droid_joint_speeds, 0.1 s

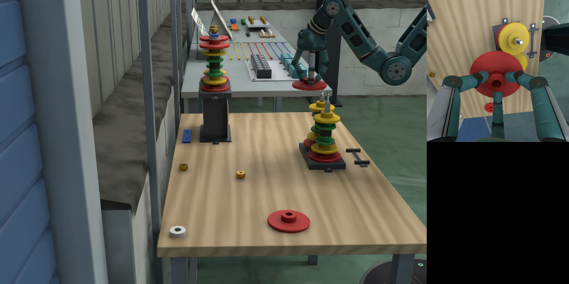R joints 23 24 119 -20 -106 -161, 446 -196 285, -1 0 -100, -58 81 1, 34, tips 0 -28 152, 20 12 151, -21 12 152. Torso joints 752. Base. Camera 1155 1239 650, -24 -91 -35, -96 26 -1

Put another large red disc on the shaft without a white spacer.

[0.00, 0.00, -0.02, 0.00, 0.01, 0.00, 0.87, 0.000, 0.000, 0.000, 0.000, 0.000, 0.000, 0.001, 0.009, -0.001, 0.000, -0.176, -0.001, 0.19]
